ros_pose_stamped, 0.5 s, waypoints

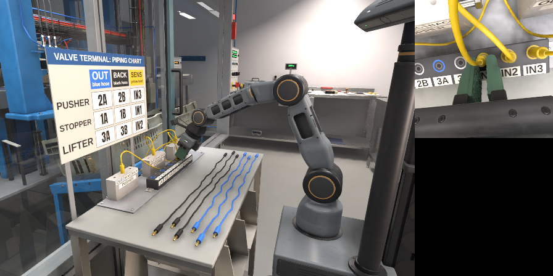R 598 -52 66, 51 2 -86, 3 -100 0, 11. Base. Camera 139 861 408, 34 -90 -26, -93 -36 1
pose: {position: {x: 0.5982, y: -0.0518, z: 0.0656}, orientation: {x: -0.964, y: -0.014, z: -0.266, w: 0.004}}
gripper: {position: 0.0110}
base: {forward: 0.0000, left: 0.0000, turn_left: 0.000}

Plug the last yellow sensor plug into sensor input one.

pose: {position: {x: 0.5982, y: -0.0518, z: 0.0666}, orientation: {x: -0.964, y: -0.014, z: -0.265, w: 0.004}}
gripper: {position: 0.0260}
